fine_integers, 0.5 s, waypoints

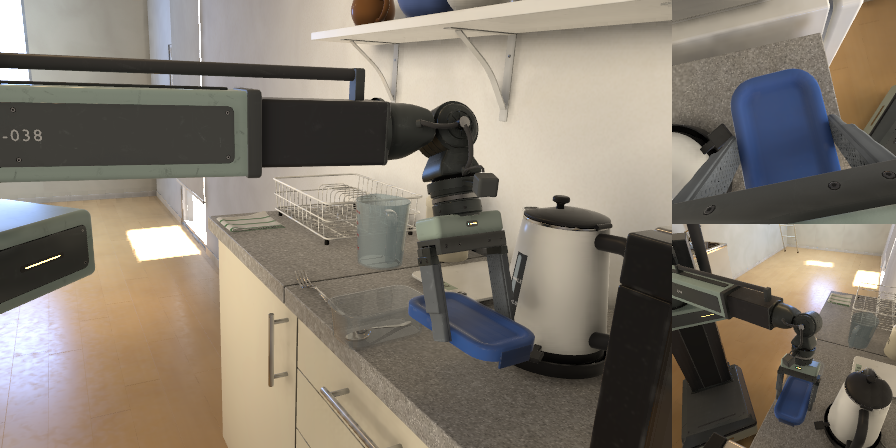R 635 340 95, 25 -25 -94, -69 -72 0, 97. Camera 650 -329 393, -29 92 -26, 95 31 3
63504,33986,9462,27506,-11008,4998,9724

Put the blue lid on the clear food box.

58241,38660,8773,30717,-2468,4299,9131
